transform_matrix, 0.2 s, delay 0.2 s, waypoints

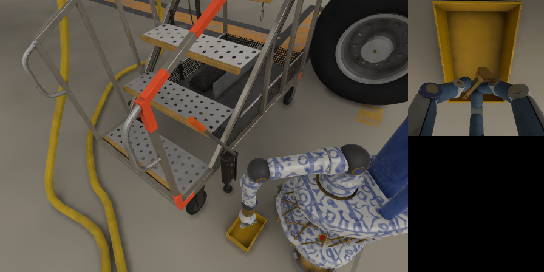R 412 -43 147, 0 0 -100, -26 96 0, 9, tips 0 -16 147, 9 6 143, -9 6 144. Camera 592 448 1483, 0 -67 -74, -99 9 -8
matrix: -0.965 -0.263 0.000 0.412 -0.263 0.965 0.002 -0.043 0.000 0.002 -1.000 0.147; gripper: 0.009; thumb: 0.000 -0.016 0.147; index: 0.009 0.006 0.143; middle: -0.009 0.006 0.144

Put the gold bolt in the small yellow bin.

matrix: -0.965 -0.263 0.000 0.410 -0.263 0.965 0.002 -0.045 -0.001 0.002 -1.000 0.112; gripper: 0.000; thumb: 0.001 -0.004 0.141; index: 0.009 0.000 0.142; middle: -0.011 0.002 0.145
